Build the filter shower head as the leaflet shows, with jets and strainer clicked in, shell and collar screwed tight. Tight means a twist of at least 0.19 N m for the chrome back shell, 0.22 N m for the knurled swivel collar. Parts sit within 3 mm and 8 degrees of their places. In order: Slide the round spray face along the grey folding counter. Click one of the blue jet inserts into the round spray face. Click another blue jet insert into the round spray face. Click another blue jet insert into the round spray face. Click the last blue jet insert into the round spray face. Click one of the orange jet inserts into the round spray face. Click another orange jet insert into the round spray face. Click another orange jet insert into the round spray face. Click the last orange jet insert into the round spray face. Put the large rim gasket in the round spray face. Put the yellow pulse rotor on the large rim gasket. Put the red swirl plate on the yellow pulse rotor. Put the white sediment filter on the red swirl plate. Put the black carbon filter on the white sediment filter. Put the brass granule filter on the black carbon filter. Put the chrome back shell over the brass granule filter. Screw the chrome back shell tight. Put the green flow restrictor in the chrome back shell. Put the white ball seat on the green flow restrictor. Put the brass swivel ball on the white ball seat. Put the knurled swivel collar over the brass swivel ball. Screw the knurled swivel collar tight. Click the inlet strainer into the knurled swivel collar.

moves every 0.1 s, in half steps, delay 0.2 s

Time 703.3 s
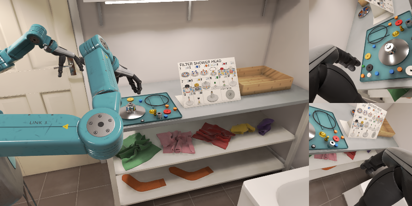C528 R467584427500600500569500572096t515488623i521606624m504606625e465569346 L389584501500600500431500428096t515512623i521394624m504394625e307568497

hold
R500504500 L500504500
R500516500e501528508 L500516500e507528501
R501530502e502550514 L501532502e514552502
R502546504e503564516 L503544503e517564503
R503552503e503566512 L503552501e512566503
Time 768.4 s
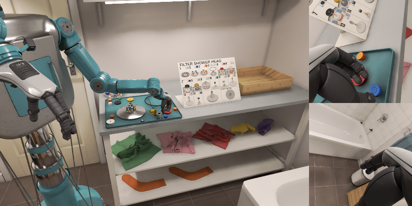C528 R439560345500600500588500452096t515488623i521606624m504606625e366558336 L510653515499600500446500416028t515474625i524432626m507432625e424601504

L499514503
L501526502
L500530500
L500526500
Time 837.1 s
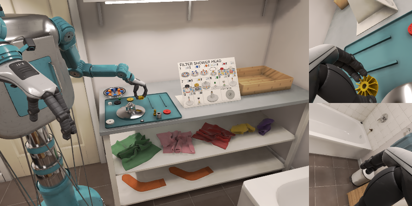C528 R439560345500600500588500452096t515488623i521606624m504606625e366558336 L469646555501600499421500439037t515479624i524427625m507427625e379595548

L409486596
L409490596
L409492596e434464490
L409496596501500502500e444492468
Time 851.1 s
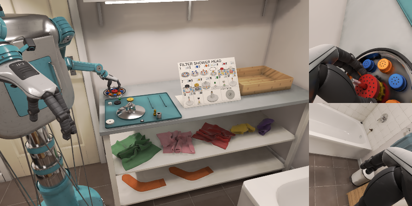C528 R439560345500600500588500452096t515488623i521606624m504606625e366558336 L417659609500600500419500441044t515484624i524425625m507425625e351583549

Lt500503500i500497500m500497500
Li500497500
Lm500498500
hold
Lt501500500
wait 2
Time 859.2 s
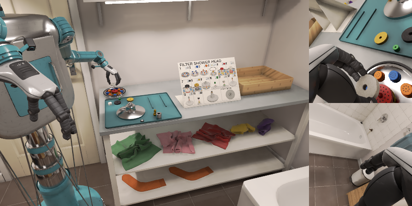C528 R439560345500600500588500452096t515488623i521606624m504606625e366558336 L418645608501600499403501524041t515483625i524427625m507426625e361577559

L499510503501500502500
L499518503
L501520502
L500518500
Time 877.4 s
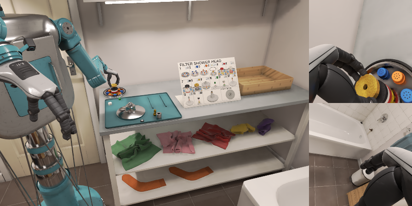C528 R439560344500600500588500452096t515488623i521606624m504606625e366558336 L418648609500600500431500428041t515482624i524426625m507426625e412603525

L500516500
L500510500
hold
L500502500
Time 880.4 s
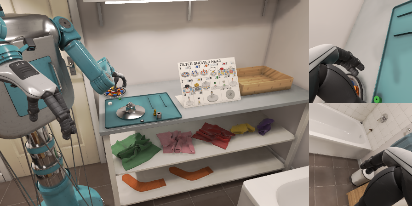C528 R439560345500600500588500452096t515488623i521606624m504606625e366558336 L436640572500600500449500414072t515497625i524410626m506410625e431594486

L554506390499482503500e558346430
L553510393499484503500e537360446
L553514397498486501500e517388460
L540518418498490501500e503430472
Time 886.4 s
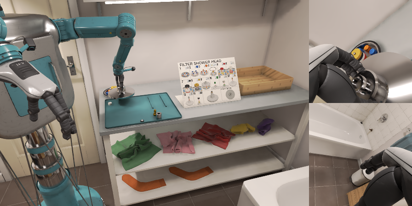C528 R439560345500600500588500452096t515488623i521606624m504606625e366558336 L437636569500600500538500407051t515488624i524422625m506423625e463533503

Le498520477
Le497524475
Lt501469493m501515496e497526473
Le495528469
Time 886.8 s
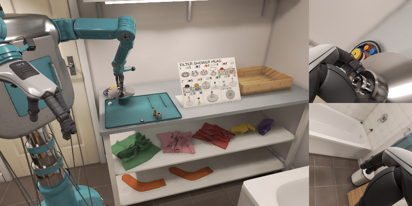C528 R439560345500600500588500452096t515488623i521606624m504606625e366558336 L437636569500600500538500407051t515488624i524422625m506423625e463536500

Le493536464
Le488546459
Le484552455
Le478560451
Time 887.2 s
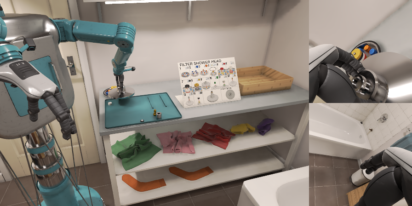C528 R439560345500600500588500452096t515488623i521606624m504606625e366558336 L437636569500600500537500407051t514488624i524422625m507422625e462543493

Le469570450
Le461578452
Le452584458
Le446586463
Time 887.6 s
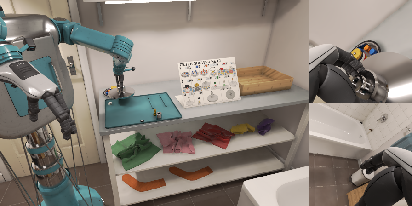C528 R439560345500600500588500452096t515488623i521606624m504606625e366558336 L437636569500600500538500407051t514488624i524422625m507422625e458555483

Le439584472
L499498503e438580484
L492490517500496500500t503469493m499515496e466552507
L481482537500490500500
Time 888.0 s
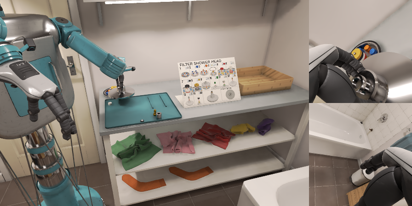C528 R439560344500600500588500452096t515488623i521606624m504606625e366558336 L437636569500600500538500407051t514488624i524422625m507422625e446573475

L470482564500474500500
L457488585500456500500
L451496596502444499500
L448502600502438499500
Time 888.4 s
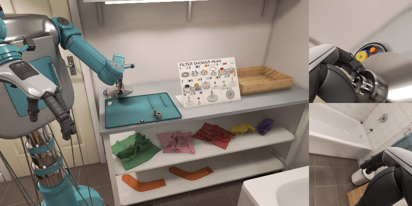C528 R439560344500600500588500452096t515488623i521606624m504606625e366558336 L434633576500600500546500411051t514488624i524422625m506422625e445580482

L451508596500442500500
L453512591501450502500
L464514571503466501500
L474518549502482499500
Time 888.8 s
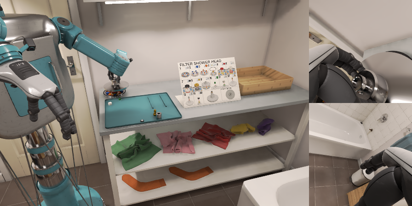C528 R439560345500600500588500452096t515488623i521606624m504606625e366558336 L423634597500600500579500439051t514488624i524422625m506422625e449578509

L487528524500492500500t504469494
L497536508
L500536500
L499530498
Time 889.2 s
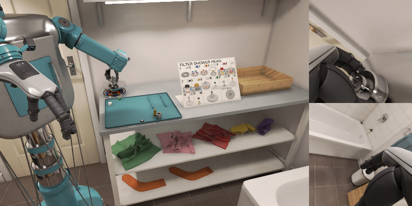C528 R439560345500600500588500452096t515488623i521606624m504606625e366558336 L417638609499600500588500453051t514488624i524422625m506422625e445579524

L500526500
L502526499
L500524500
L500520500
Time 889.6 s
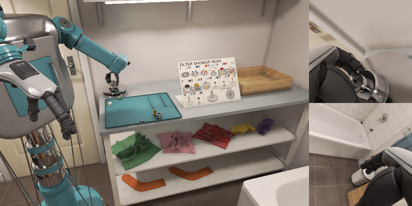C528 R439560345500600500588500452096t515488623i521606624m504606625e366558336 L417645609499600500588501453051t515488624i524422625m506423625e442582525

L500516500
L500514500
hold
L502504499
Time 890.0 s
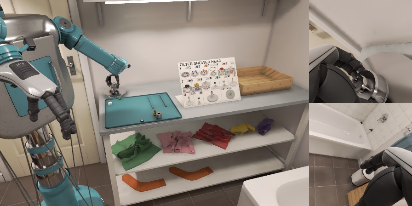C528 R439560345500600500588500452096t515488623i521606624m504606625e366558336 L417650609499600500588501453051t515488624i524422625m506422625e440584525

hold
hold
hold
L500504500500544500500
L500506500499588498500t502469493e477544438
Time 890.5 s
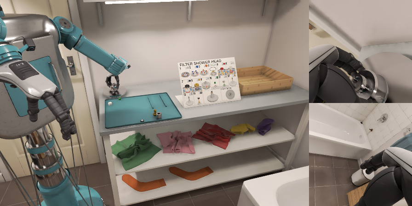C528 R439560344500600500588500452096t515488623i521606624m504606625e366558336 L417651609500600500588500453051t515488624i524422625m506422625e440584525

L502506499500606500500
L502504499501608502500e428570451
L502504499502608499500
L502504499502610499500
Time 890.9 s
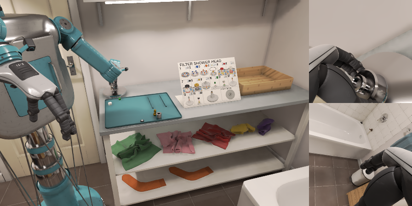C528 R439560344500600500588500452096t515488623i521606624m504606625e366558336 L417651609500600500548500412050t515488624i524422625m506423625e436591517

L501504497500610500500e379554513
L501504497500608500500
L501504497499608498500t501470493e381520552
L499504498499610498500
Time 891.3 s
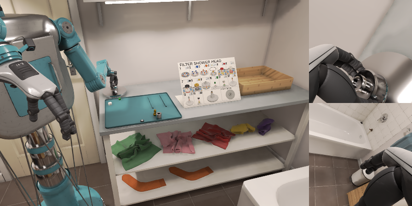C528 R439560344500600500588500452096t515488623i521606624m504606625e366558336 L417651609500600500472500404050t515487624i524421625m506422625e414605514

L499504498499610498500
L499504498499608498500
L499504498499608498500
L498504496500604500500
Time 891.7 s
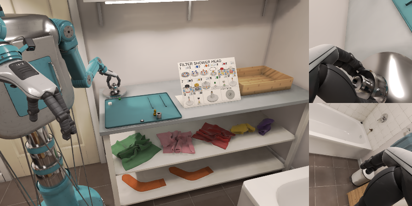C528 R439560344500600500588500452096t515488623i521606624m504606625e366558336 L418651609500600500412500452050t515487624i524422625m506422625e390606528

L498504496500582500500
L497502497499554498500
L497502499497526499500
hold
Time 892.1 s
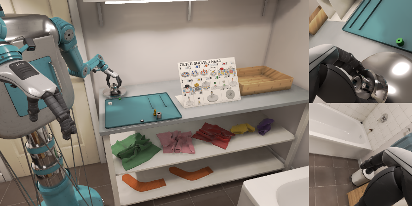C528 R439560345500600500588500452096t515488623i521606624m504606625e366558336 L418651609500600500401500515050t515487624i524421625m506422625e381596546

L497502499500502500500
hold
Lt501470494
hold
L499504498t500485498i499508499m500508498
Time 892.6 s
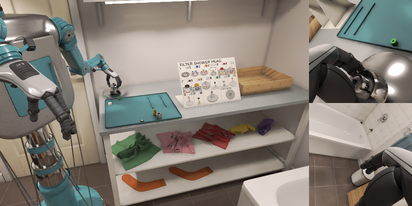C528 R439560344500600500588500452096t515488623i521606624m504606625e366558336 L418651609501600500402501522050t515487624i524421625m506422625e381594550

Lt501500500i500501500m500501500
Lt500501500i500499500m500499500
Lt500501500i500498500m500499500
Lt500501500i500498500m500498500
Lt500502500i500497500m500498500
Lt501506500i500494500m500493500
Lt501504500i500495500m501493500
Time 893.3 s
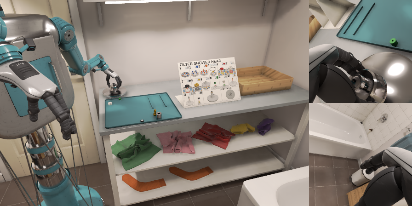C528 R439560345500600500588500452096t515488623i521606624m504606625e366558336 L418651609501600500403501522056t514490624i524418625m506419625e381594550

L500500500t500501500i500498500m501496500
Lt500499500m501500500
L500498500500476500500e505518476
L501496502501434502500
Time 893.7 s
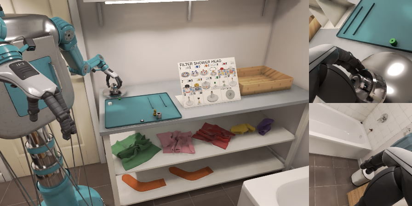C528 R439560345500600500588500452096t515488623i521606624m504606625e366558336 L417652609501600500403501522065t515494624i524414625m506413625e381594550

L502496499501404502500
L502498499500394500500e534554399
L500500500500392500500
L500502500500392500500e576530411
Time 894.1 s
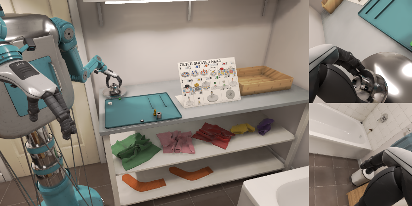C528 R439560344500600500588500452096t515488623i521606624m504606625e366558336 L418651609500600500404500472064t515493624i524414626m507414626e383601538

L500500500500392500500
L500500500500392500500e613496434
L500500500501392502500
L501500502501392502500
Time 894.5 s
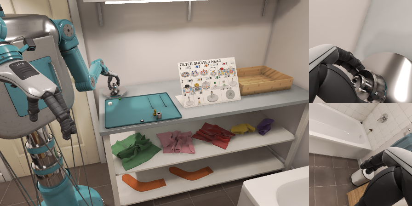C528 R439560344500600500588500452096t515488623i521606624m504606625e366558336 L417651609501600499453500412064t515493624i524414626m507414626e397608520

L503500501501392502500
L502500499499392503500
L502500499499392503500
L503498501499394503500e561436554
